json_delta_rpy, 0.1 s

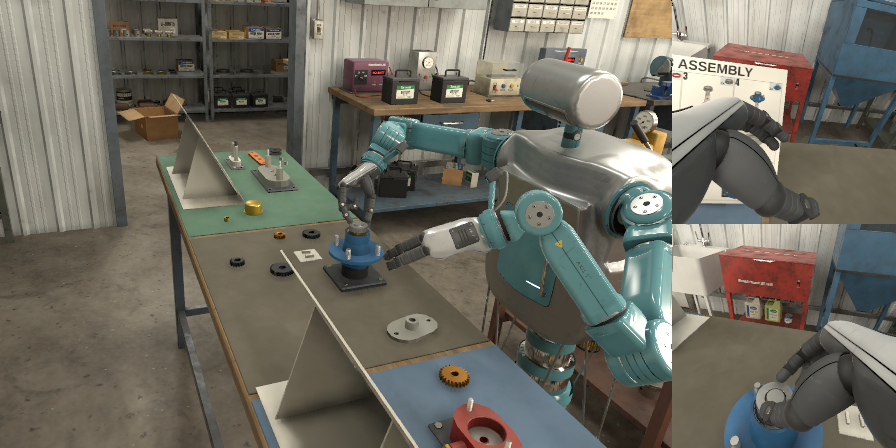R 515 -156 156, 6 60 -80, 99 -11 -1, 15, tips 15 25 124, 16 68 125, 6 44 74. L 563 176 234, 23 -73 -64, -96 -29 0, 70, tips 15 -4 125, 21 -90 126, 4 -90 125. Base. Camera 1004 925 657, -34 -85 -40, -94 35 6

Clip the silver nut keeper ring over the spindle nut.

{"right": {"position": {"x": 0.5, "y": -0.4, "z": 0.2}, "rotation": {"roll": -3.1, "pitch": 0.3, "yaw": 0.0}, "grip": 0.10, "thumb": {"thumb_x": 0.0, "thumb_y": 1.0, "thumb_z": -1.2}, "index": {"index_x": 0.3, "index_y": -1.3, "index_z": -1.2}, "middle": {"middle_x": 0.0, "middle_y": -1.0, "middle_z": -1.2}}, "left": {"grip": 0.74}}
